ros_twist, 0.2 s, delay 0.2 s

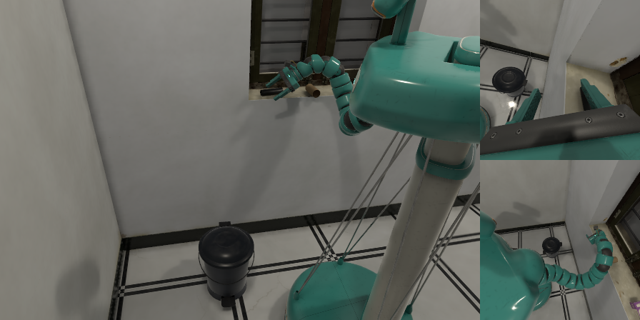R 628 -326 942, 64 45 -62, 76 -47 45, 78. Camera -69 1003 1457, 47 -71 -52, -83 -56 1

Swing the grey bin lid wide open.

twist: {linear: {x: -0.018, y: 0.178, z: -0.115}, angular: {x: -0.30, y: -0.29, z: 0.53}}
gripper: {position: 0.085}
